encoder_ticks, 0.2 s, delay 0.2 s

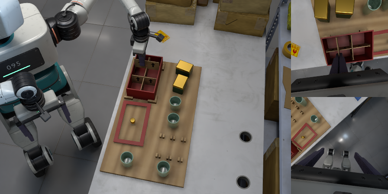R joints 118 11 -93 95 -62 90 -96, 373 17 261, 0 0 -100, 0 -100 0, 128. L joints 88 129 -91 132 -91 88 51, 169 497 97, -1 0 -100, 74 -67 0, 2. Torso joints 299. Base. Camera 1016 66 1272, -48 25 -84, 50 87 -3
3396,2171,991,3130,1343,3073,952,128,3053,3516,1014,3553,1018,3050,2630,2,299,0,0,2048

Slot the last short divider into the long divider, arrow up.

3396,2171,991,3130,1342,3072,952,128,3057,3509,927,3546,959,2989,2634,0,299,0,0,2048
